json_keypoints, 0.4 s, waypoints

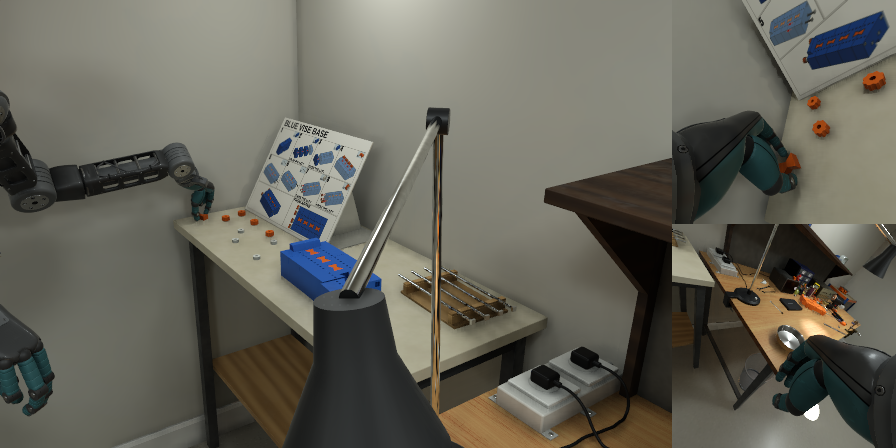R 487 -89 126, 1 3 -100, 100 -6 1, 18, tips 15 30 124, 23 63 126, 6 63 126, -10 41 66. L 94 852 17, -20 7 -98, 0 -100 -7, 17, tips 16 -25 124, 15 -70 126, 7 -43 74, -10 -41 66. Base. Camera 1098 -532 595, -36 87 -34, 92 39 0
{"right": {"points": [485.8, -92.6, 246.1, 467.9, -87.6, 126.1, 505.6, -89.7, 126.3], "thumb": [15.0, 30.5, 124.3], "index": [23.5, 63.4, 125.9], "middle": [5.9, 63.1, 125.6], "ring": [-10.2, 40.5, 66.3]}, "left": {"points": [118.2, 843.8, 134.4, 94.4, 833.6, 15.8, 94.2, 870.1, 18.3], "thumb": [15.5, -24.9, 124.2], "index": [15.2, -69.7, 125.7], "middle": [6.6, -43.2, 74.2], "ring": [-10.3, -40.5, 65.6]}, "base": [0.0, 0.0, 0.000]}

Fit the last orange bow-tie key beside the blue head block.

{"right": {"points": [485.8, -92.5, 246.1, 468.0, -87.6, 126.0, 505.4, -89.6, 126.3], "thumb": [15.1, 30.7, 124.7], "index": [23.5, 63.3, 125.9], "middle": [5.9, 63.0, 125.7], "ring": [-10.2, 40.5, 65.6]}, "left": {"points": [117.9, 843.9, 134.6, 94.2, 837.9, 16.3, 94.1, 866.0, 18.3], "thumb": [14.6, -29.8, 124.2], "index": [15.2, -61.3, 124.8], "middle": [6.5, -43.2, 73.6], "ring": [-10.2, -40.5, 65.7]}, "base": [0.1, 0.2, 0.000]}
